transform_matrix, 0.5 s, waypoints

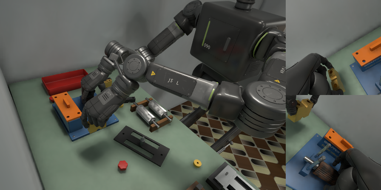R 575 -100 58, 0 -5 -100, 99 17 0, 35, tips 15 12 124, 15 81 126, 6 44 75, -10 41 66, -21 39 60. L 611 71 119, 2 -16 -99, -99 -17 0, 34, tips 15 -13 124, 15 -80 125, 7 -44 63, -10 -42 56, -22 -41 51. Base. Camera 725 467 544, -45 -66 -60, -87 47 14
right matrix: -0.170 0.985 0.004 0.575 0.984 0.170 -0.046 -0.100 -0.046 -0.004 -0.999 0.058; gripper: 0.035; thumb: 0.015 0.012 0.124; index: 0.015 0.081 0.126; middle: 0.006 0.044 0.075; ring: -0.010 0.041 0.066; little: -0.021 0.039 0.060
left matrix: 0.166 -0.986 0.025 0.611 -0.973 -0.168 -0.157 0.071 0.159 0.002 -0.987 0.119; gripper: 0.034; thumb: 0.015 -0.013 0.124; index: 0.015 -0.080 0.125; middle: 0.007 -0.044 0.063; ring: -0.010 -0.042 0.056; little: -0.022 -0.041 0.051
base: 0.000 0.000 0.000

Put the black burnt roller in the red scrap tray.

right matrix: -0.169 0.986 0.007 0.575 0.985 0.169 -0.042 -0.100 -0.042 0.000 -0.999 0.047; thumb: 0.015 0.013 0.124
left matrix: 0.165 -0.986 0.028 0.614 -0.973 -0.168 -0.159 0.080 0.162 -0.001 -0.987 0.040; gripper: 0.019; thumb: 0.016 -0.033 0.121; index: 0.016 -0.060 0.122; little: -0.021 -0.041 0.051
